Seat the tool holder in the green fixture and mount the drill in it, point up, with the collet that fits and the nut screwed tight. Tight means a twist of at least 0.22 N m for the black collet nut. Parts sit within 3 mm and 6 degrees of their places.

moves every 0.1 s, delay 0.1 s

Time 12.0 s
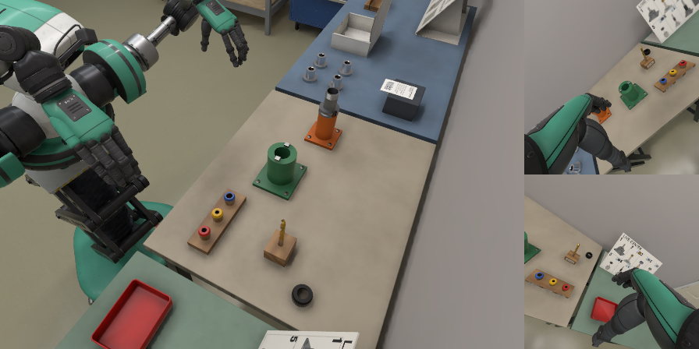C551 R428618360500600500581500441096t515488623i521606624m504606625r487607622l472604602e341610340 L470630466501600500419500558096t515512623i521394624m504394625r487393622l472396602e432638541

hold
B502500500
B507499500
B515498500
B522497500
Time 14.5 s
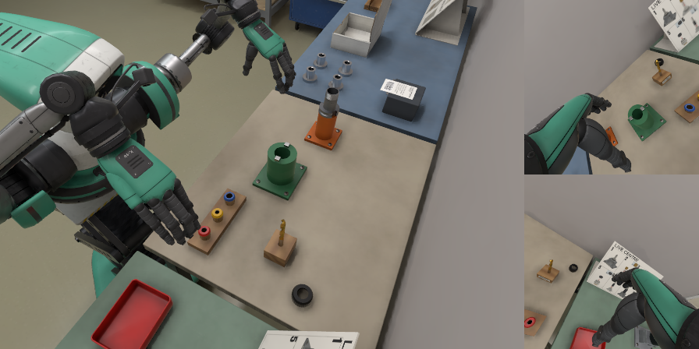C551 R458618332500600500581500441096t515488623i521606624m504606625r487607622l472604602e371610312 L499630438501600500419500558096t515512623i521394624m504394625r487393622l472396602e461638513

hold
Li501500500m501500500r500516501l500505502
Li502500500r500543492l502529507
Li502500500m502500500r502562465l506558491
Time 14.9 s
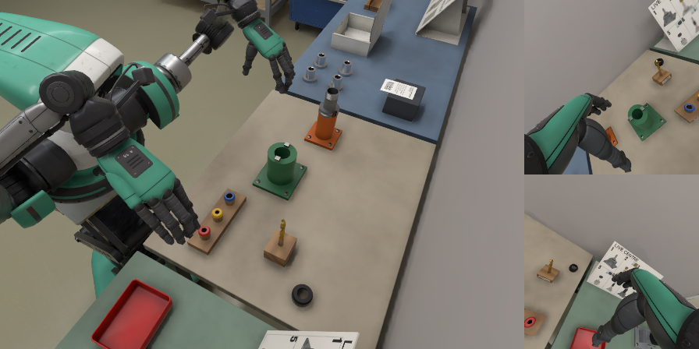C551 R458618332500600500581500441096t515488623i521606624m504606625r487607622l472604602e371610312 L499630438501600500419500558096t515512623i522395624m504394625r487403623l472400604e461638513

Lr503548448l507558463
Ll505532455
Lr501503480l501507470
Lr500500495l500500490
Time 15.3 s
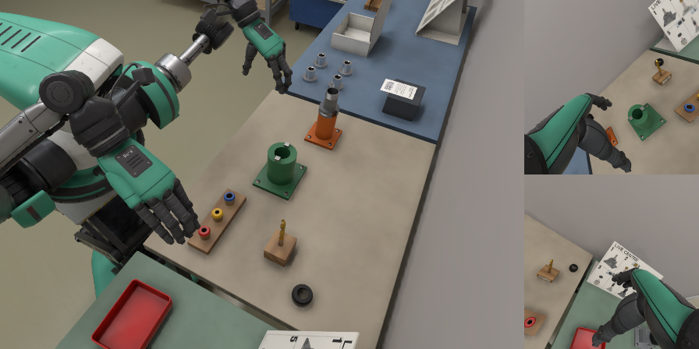C551 R458618332500600500581500441096t515488623i521606624m504606625r487607622l472604602e371610312 L499630439501600500419500558096t515512623i523394624m506394625r490461572l479462568e461638513

R499500500 Lt500499500i501505501m500502500r500499496l500500494
R491500494500502500500 L506502503500496500500t500493501i501508501m500507500
R480499487500505500500 L514504507499492501500t500489501i500507501m500511500l500499497
R469499480500507500500 L521506511499488501500t500492501i500505500m500505500r500500499
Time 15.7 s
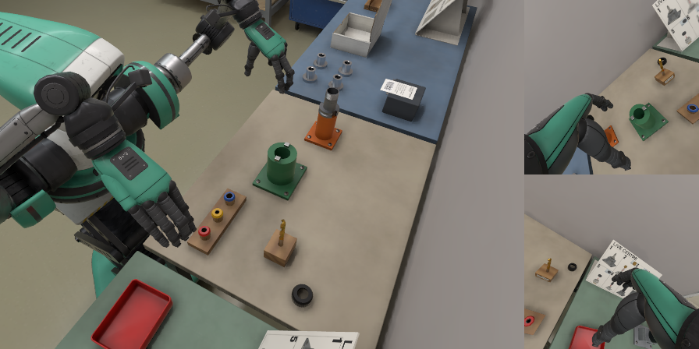C551 R455618330500600500579500439096t515488623i521606624m504606625r487607622l472604602e369610312 L501631439500600500416500555093t515508624i524401625m506398625r490460567l478461560e461639513

R463499475500508500500 L527508514499484501500t500495500i500504500m500505500
R460499473500509500500 L530509515498482500500t500494501i500504500m500503500r500500499
R459499473500509501500 L531509515498482500500t500499500i500501500m500501500
R459500473500509501500e468511493 L531509515499482500500m500501500
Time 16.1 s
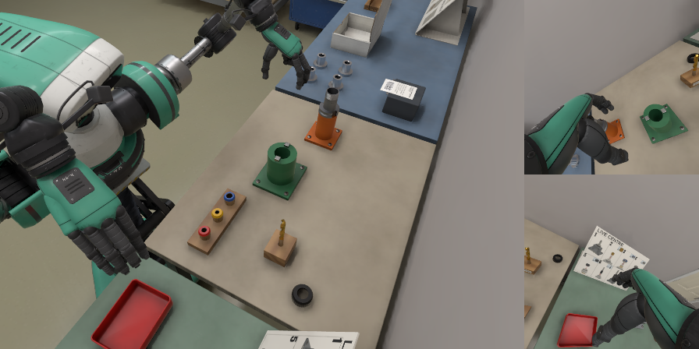C551 R439618320501600501571500429096t515488623i521606624m504606625r487607622l472604602e357614307 L513634445499600497406500534078t515499625i524406625m506405625r490460566l478461559e463642513

R460500474500509501500e468511495 L531509516499481500500
R459499474500509501500 L530508516498481500500
R460499473499509501500 L530509515498482500500
R466499477499508500500 L531509515499482500500
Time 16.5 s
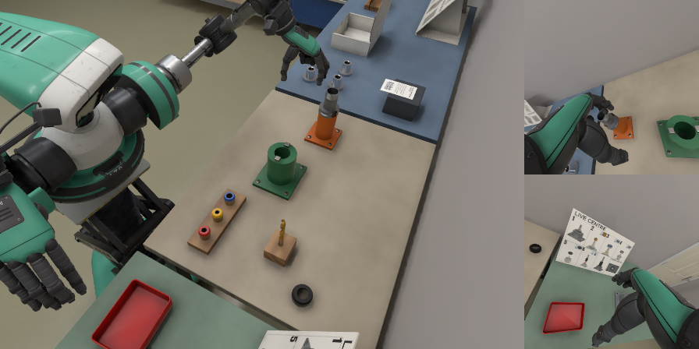C551 R421618308500600501560500420096t515488623i521606624m504606625r487607622l472604602e344620304 L527638452499600493400500506080t515500624i524406625m506405625r490460566l478461559e464642513

R475499483500506500500 L531509516499482499500
R486500491500504501500 L531509516498482499500
R495500497 L531510516498481499500
L531511516499481499500
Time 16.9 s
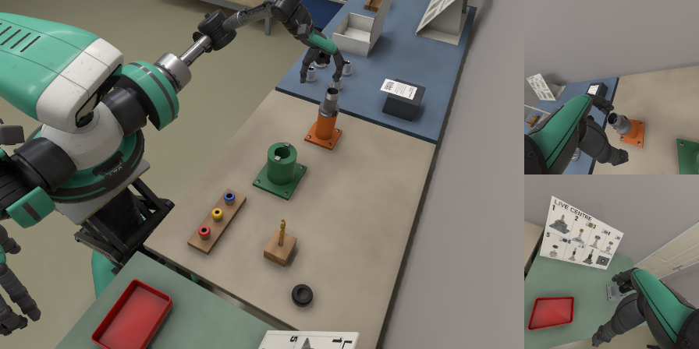C551 R412618302500600500554500416096t515488623i521606624m504606625r487607622l472604602e337625303 L540642459501600491402499479080t515501624i524406625m506406625r490460566l478461559e464638511

L530512515499482499500
L523515511499486499500
L515517507499491499500
L508512504499495499500
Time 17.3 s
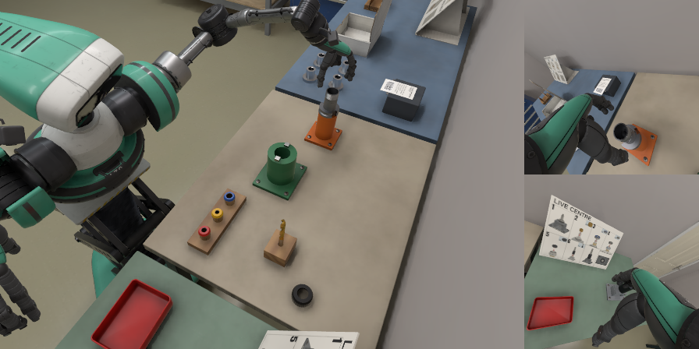C551 R412618302500600500554500416096t515488623i521606624m504606625r487607622l472604602e337625303 L552648465504599490410499457080t515501624i524406625m506406625r490460566l478461559e465632508

hold
hold
hold
hold
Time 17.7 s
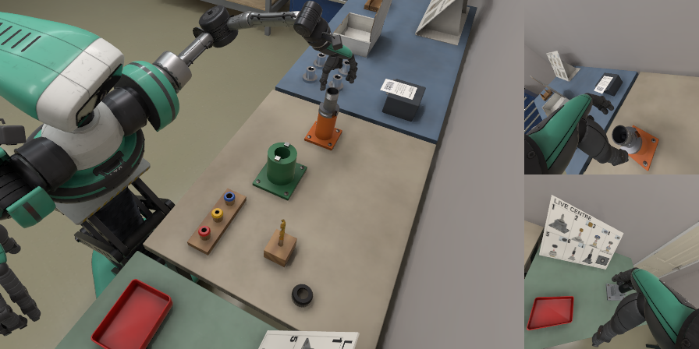C551 R412618302500600500554500416096t515488623i521606624m504606625r487607622l472604602e337625303 L553650465505599489411500454080t515501624i524406625m506406625r490460566l478461559e465633508

L498511500t500498500i500501500m500502500
L496523499t500496500
L497528499t500490501i500505501m500505500r500500498l501500498
L498529499t499500500i500501500m500501500r500500501l501500500
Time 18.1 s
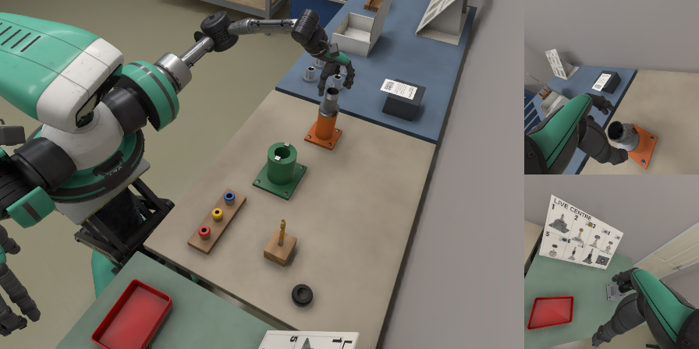C551 R412618302500600500554500416096t515488623i521606624m504606625r487607622l472604602e337625303 L552657465505599489411500454076t515498624i524407626m506407625r490460566l478461559e466638510

L498530499t500502500r500500501l500500501
L499529499
L499527500
L499522501t500501500
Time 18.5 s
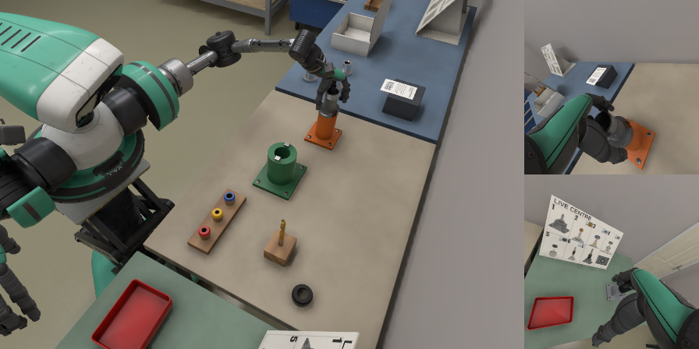C551 R412618302500600500554500416096t515488623i521606624m504606625r487607622l472604602e337625303 L552670465505599489411500454075t515498625i524408626m506408625r490460566l478461560e468654511

L500513501
L500504500
hold
hold
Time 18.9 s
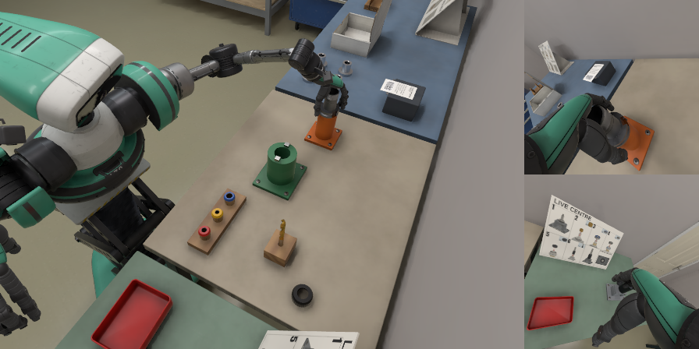C551 R412618302500600500554500416096t515488623i521606624m504606625r487607622l472604602e337625303 L552674465505599489411499454075t515498625i524408626m506408625r490460566l478461560e469664510

Lt500499500i500502500m500503500
Lt500496500i500504500m500505500
Li500504500m500505500
Li500505500m500505500
Lt500497500i500505500m500505500
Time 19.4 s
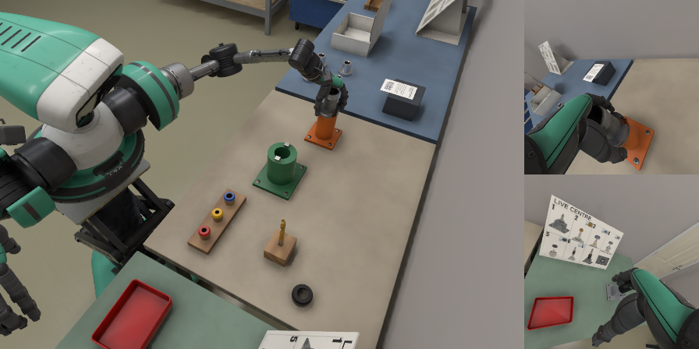C551 R412618302500600500554500416096t515488623i521606624m504606625r487607622l472604602e337625303 L552674465505599489411499454069t515496625i524411625m506412625r490460566l478461560e469663510

Lt500496500i500505500m500505500
Li500505500m500505500
Lt500496500i500505500m501500500
Lt500496500i500505500m500499500
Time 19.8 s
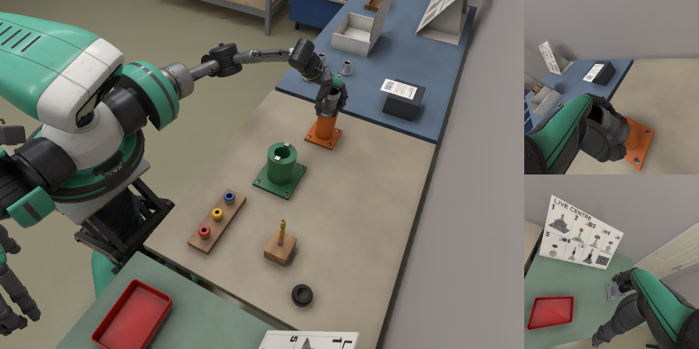C551 R412618302500600500554500416096t515488623i521606624m504606625r487607622l472604602e337625303 L552674465505599489411499454060t515492625i524417626m506417625r490460566l478461560e469663510

Lt500493500i500503500m500504499
Lt501476497i499512499m500514497r500500497l501500498
Lt503460490i498521496m500521494
Lt504456487i498523495m499523494r500500497l501500497
Lt504454486i498525494m499524493r500500497l501500497
Lr500500497
